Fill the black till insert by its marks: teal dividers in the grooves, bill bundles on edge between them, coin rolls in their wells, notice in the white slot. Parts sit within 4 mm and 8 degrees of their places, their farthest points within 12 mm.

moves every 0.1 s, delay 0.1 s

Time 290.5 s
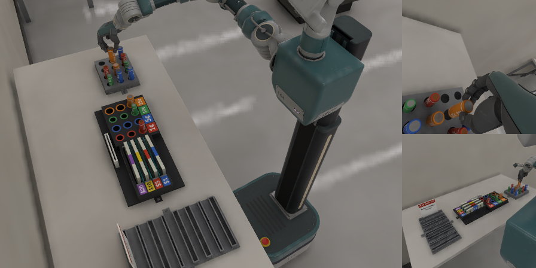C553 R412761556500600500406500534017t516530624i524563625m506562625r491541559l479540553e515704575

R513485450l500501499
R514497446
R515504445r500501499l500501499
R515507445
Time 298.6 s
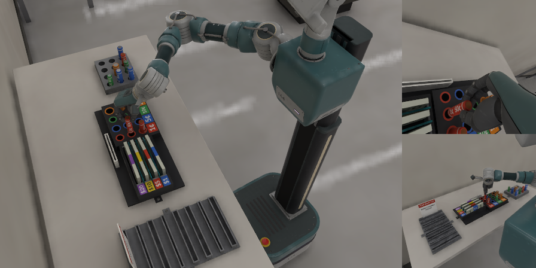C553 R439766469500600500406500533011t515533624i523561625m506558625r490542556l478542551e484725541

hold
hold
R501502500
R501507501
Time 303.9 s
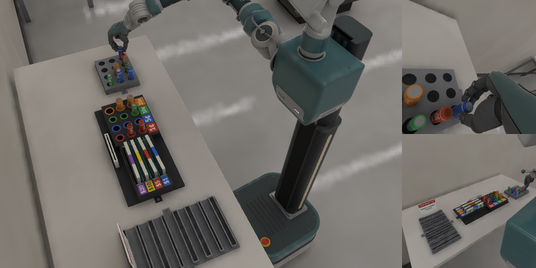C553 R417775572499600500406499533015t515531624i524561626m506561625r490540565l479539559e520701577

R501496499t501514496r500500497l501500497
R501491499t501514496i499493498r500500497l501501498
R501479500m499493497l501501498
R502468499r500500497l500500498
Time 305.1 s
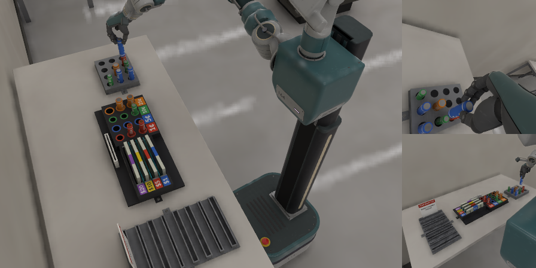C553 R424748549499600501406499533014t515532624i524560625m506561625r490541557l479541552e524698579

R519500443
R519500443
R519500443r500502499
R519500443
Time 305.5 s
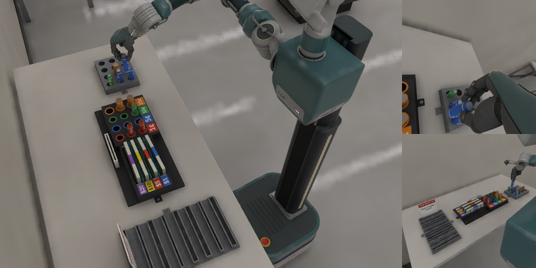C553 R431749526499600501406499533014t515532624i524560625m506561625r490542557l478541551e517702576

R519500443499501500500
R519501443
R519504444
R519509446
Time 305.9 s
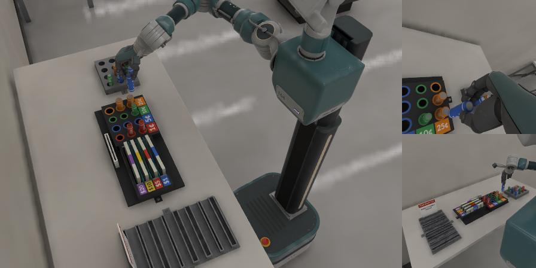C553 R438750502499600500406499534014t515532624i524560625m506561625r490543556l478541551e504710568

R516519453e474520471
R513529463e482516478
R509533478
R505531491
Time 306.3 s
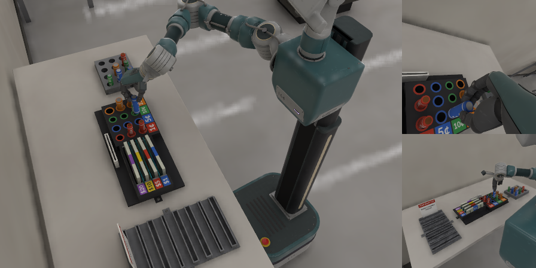C553 R444761484499600500406499534014t515532624i524560625m506561625r490543556l478541551e492720555

R502519498
hold
hold
R502498500
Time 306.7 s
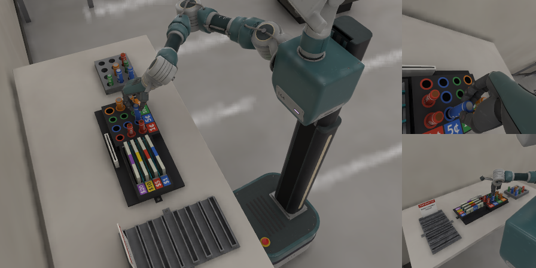C553 R444766483499600500406499534014t515532624i524560625m506561625r490543556l478541551e492722554

hold
R501502500
R501506499
R501513499
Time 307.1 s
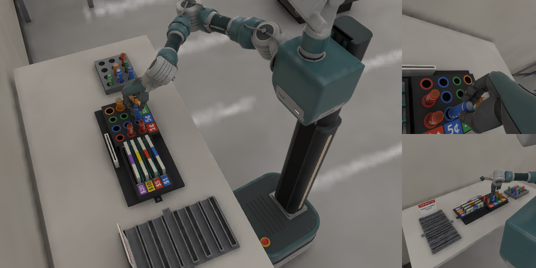C553 R444767483499600500406499534014t515532624i524560625m506561625r490543556l478541551e492722555

R501518499
R502516500
R502510500
R502504500
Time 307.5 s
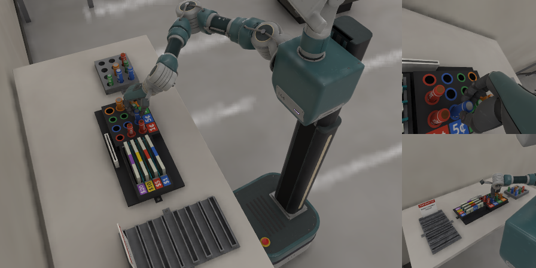C553 R444773483499600500406499534014t515532624i524560625m506561625r490543556l478541551e493724554

hold
hold
hold
R501500499t500507498i499496499m500496499
Rt500501500i500499500m500499500
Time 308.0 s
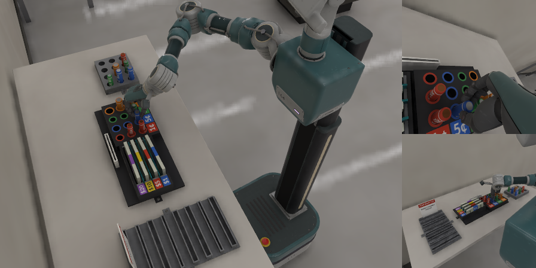C553 R444774483499600500406499534014t515532624i524560625m506561625r490543556l478541551e493724554

Rt500499500i500501500m500501500
R501498500t500499500i500502500m500502500
R501488500t500498500i500503500m500503500
R500476504t500498500i500503500m500503500
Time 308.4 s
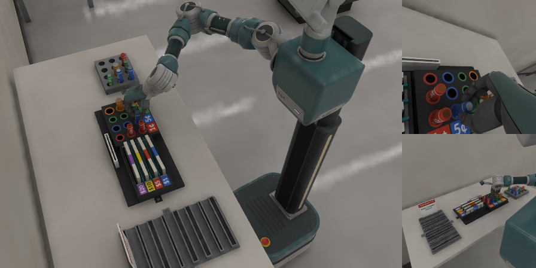C553 R444774483499600500406499534018t515530624i524562626m506563626r490543556l478541551e493724554

R494472518t500493500i500508500m500507500r500498504l500500502
R487476535t500495500r500499503l500499503
R481484546r500498507l501498506
R479491550i499502500
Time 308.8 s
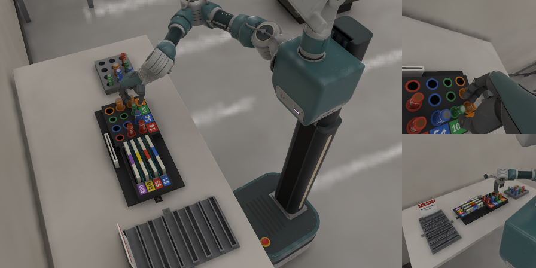C553 R440764493499600500406499534030t515524624i524569626m506570626r490542559l478541553e496719560

R478497550r500500504l500500503
R478499550r500500502l500500502
R479500550r500500502l500500502
R479500551501500500500
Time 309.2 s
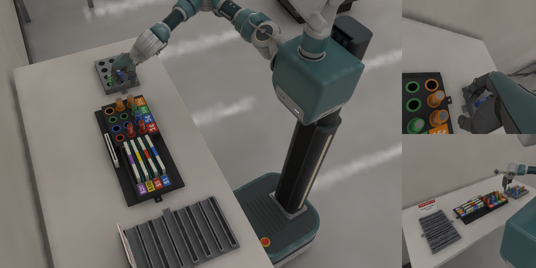C553 R431763514499600500406500534032t515524624i523570626m506571626r490541564l478540558e506710569

R479502550
R479504550r500499501
R479506550
R480509547
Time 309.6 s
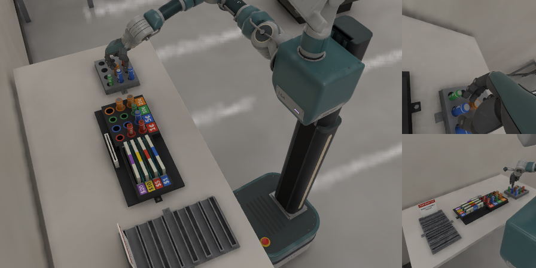C553 R421765537500600500406500534032t515524624i523570626m506571626r490540566l479540559e514704574

R486515535
R492518521
R498513508
R500504502
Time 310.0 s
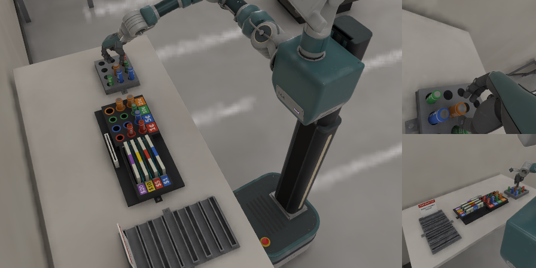C553 R416771548500600500406500534032t515524624i523570626m506571626r490540566l479540559e514704574

hold
hold
R502506499t500505500i500494500m501495500
R501513499
R501515499t500505500i500494500m500494500
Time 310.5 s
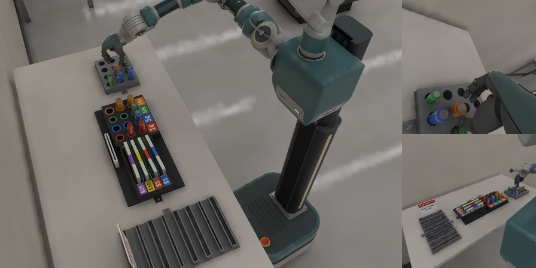C553 R416772548500600500406500534030t515524624i523569626m506570626r490540566l479540559e514704574

R501511500t500504500i500494500m500494500
R502505500t500499500i500494500m500494500
R502502499t500499500i500499500m500497500
Rt501506499i500497499m500498499
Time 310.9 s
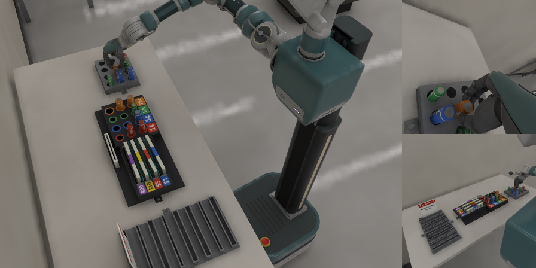C553 R416777548500600500406500534020t515528625i524562626m507563626r490540566l479540559e513705574

Rt502514497i499496498m500497498r500500497l500500498
Rt502517495i499493497m500495497
R501498499r500500497l501500497
R501495500i499491497m499493497r500500497
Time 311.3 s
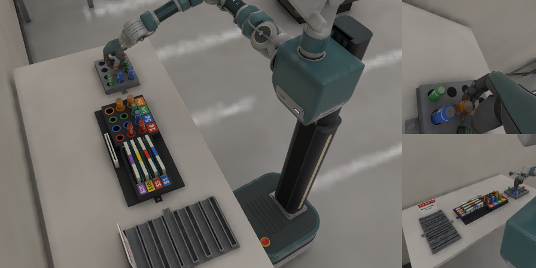C553 R416777548500600500406500534018t515529624i524562626m507562625r490540564l478540557e513705574

R501491500r500500497l501501498
R501482500t501514496r500500497l500500498
R502472499
R501460499r500500497l500500498
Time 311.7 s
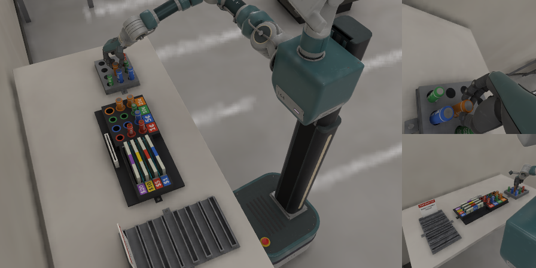C553 R416774548500600500406500534017t515530624i525562625m506562625r490540561l479540555e513705574

R501452496
R501455484
R501464470r499501499l500501498
R501482456
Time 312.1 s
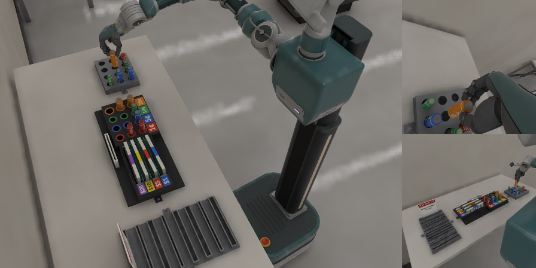C553 R416756544500600500406500534017t515530624i525562625m506561625r491540558l479540553e513704574

R501498450
R501508448r500501499l500501499
R502510449e475518481
R502511448
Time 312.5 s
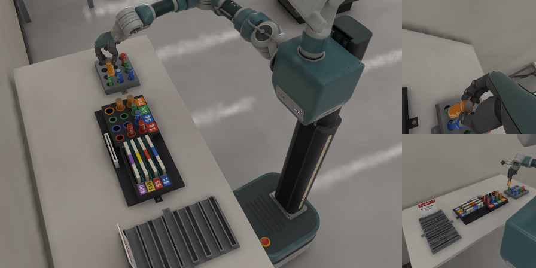C553 R415755524500600500406500534017t515530624i525562625m506561625r490541557l478542551e503712567

R502511449r500502499
R502515450
R502517454
R502520466
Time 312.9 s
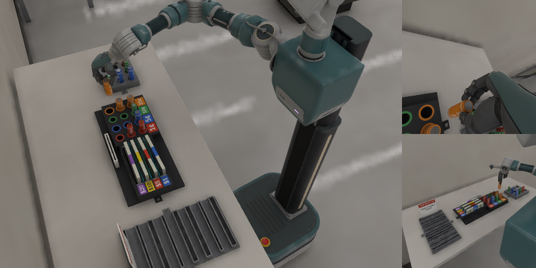C553 R415760506500600500406500534017t515530624i525562625m506561625r490543556l478542551e496718559

R502519480
R502511492
hold
R501499499
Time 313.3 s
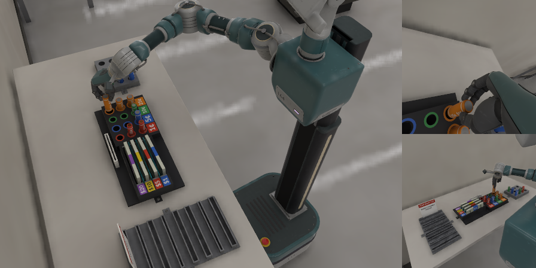C553 R415768496500600501406500534017t515530624i525562625m506561625r490543556l478542551e491722553

hold
hold
R502502500t502515496i497490497
R502506500
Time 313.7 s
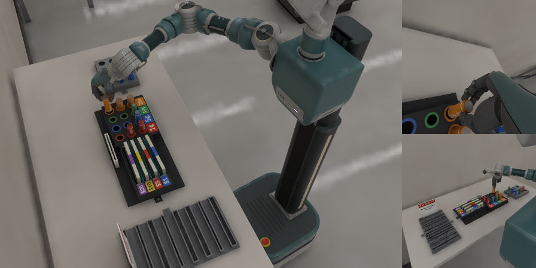C553 R415768496500600500406500534017t515530624i525562625m506561625r490543556l478542551e491723553

R502514500
R502518500
R502517500
R501509500
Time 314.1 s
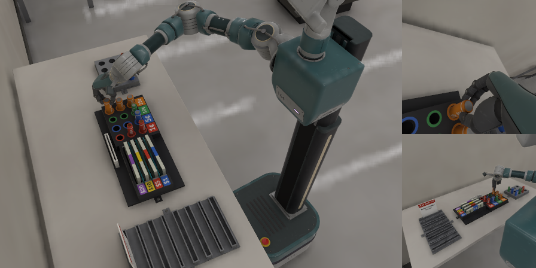C553 R415774496500600500406500534017t515530624i523562626m506561625r490543556l478542551e491724553

R501503499
R502500499
hold
Rm501495498
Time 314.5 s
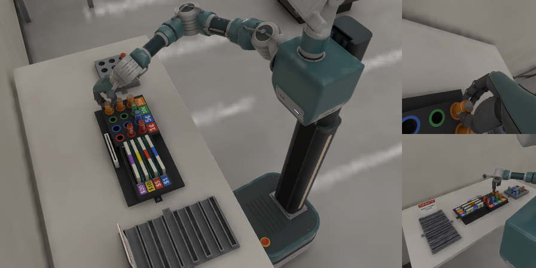C553 R415776496500600500406500534017t515530624i523562625m506561625r490543556l478542551e491725553

R501500500t501511497i499492498m501496499
Rt500504499i500497499m500499499
R501501500t500499500i500501500m499500500
Rt500499500i499502500m499501500
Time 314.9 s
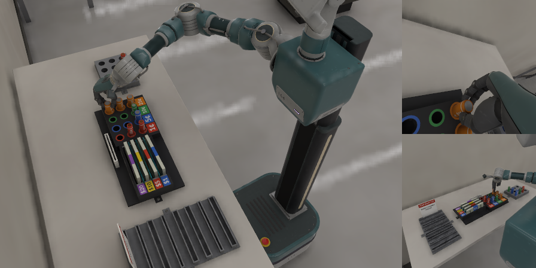C553 R415776496500600500406500534017t515529624i524562626m506562625r490543556l478542551e491725553

R502499500t500499500i499502500m500502500
R502487499t500498500i500503500m500503500
R501474503t500496500i500505500m500506500r500499501l500499501
R499470519r500499502
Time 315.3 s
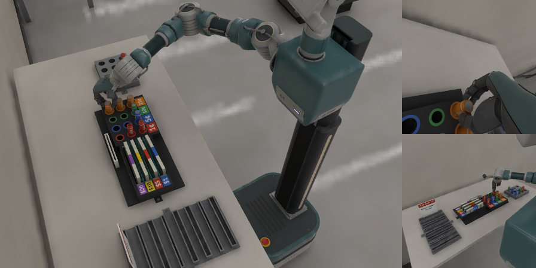C553 R415774496500600500406500534023t514527624i523566626m506564625r490543556l478542551e492723553

R497474539t501499500m501503500r500498506l501498505
R495485552m501501500r500499504l501499504
R495494557l501499506
R495502557r500498503
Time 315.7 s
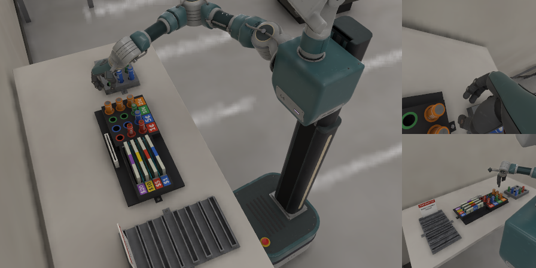C553 R414765509500600500406500534029t515525624i523569626m506568625r490541561l479540555e497718560

R495506553r500498503l500499504
R497513540r500499503l500500502
R499517525l500500501
R500512511r500501501
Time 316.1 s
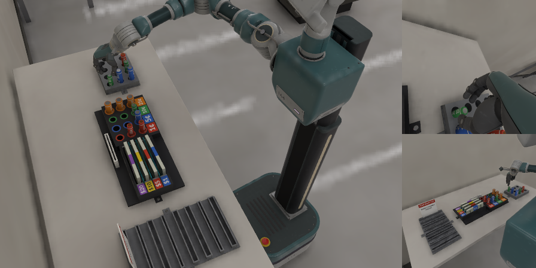C553 R412768531500600500406500534029t515525624i523569626m506569625r490539564l478539559e505712568

Rr500501501
R502500500r500501501
Rr500500501
R502500500t500503500i500496500m500498500
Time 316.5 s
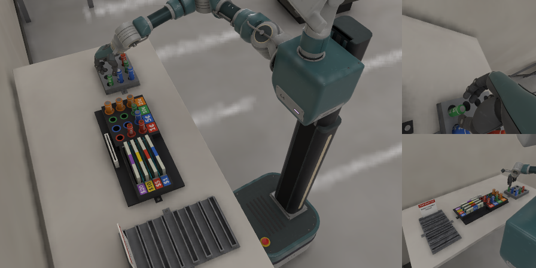C553 R411772534500600500406500534029t515525624i523569626m506569625r490540565l479539559e506712569

R502506499500499500500t500505500i500494500m500495500
R502513499t500505500i500494500
R502515500t500505500i500494500m500495500
R501511500t500504500i500494500m500495500
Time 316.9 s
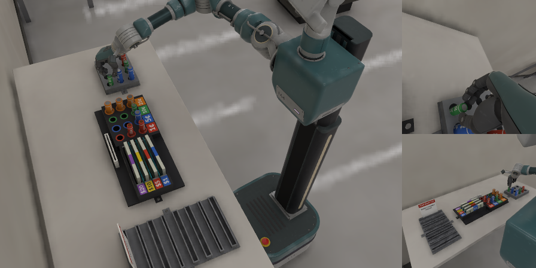C553 R412774534500600500406500533020t515529624i523564626m506565625r490540566l479539559e506712569

R501506499t500504500i500494500m500495500
Rt499500500i500499499m500495500
Rm500498500
Rt500506498i500495498m500499499
